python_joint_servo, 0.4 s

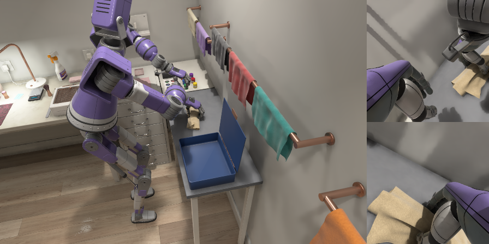R joints 70 0 -95 77 12 -85 105, 441 94 735, 0 0 -100, 96 -27 0, 43, tips 15 18 124, 21 75 125, 4 77 125, -12 74 122. L joints 42 80 -63 125 -4 -28 69, 405 261 842, 26 -1 -97, -88 42 -24, 23, tips 15 -28 124, 21 -66 125, 4 -66 125, -13 -67 122. Torso joints 459. Base. Camera 232 -1137 1757, 8 75 -65, 99 -16 -6
right.servo_j([1.220, 0.000, -1.658, 1.336, 0.213, -1.491, 1.828])
right.gripper.move(0.043)
right.move_thumb(0.015, 0.018, 0.124)
right.move_index(0.021, 0.075, 0.125)
right.move_middle(0.004, 0.077, 0.125)
right.move_ring(-0.012, 0.074, 0.122)
left.servo_j([0.741, 1.399, -1.105, 2.174, -0.073, -0.497, 1.199])
left.gripper.move(0.023)
left.move_thumb(0.015, -0.028, 0.124)
left.move_index(0.021, -0.066, 0.125)
left.move_middle(0.004, -0.066, 0.125)
left.move_ring(-0.013, -0.067, 0.122)
torso.move(0.459)
base.move(0.000, 0.000, 0.000)

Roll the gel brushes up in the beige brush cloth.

right.gripper.move(0.022)
right.move_thumb(0.015, 0.024, 0.124)
right.move_index(0.021, 0.070, 0.125)
right.move_middle(0.004, 0.072, 0.125)
right.move_ring(-0.012, 0.069, 0.122)
left.gripper.move(0.024)
left.move_thumb(0.014, -0.027, 0.124)
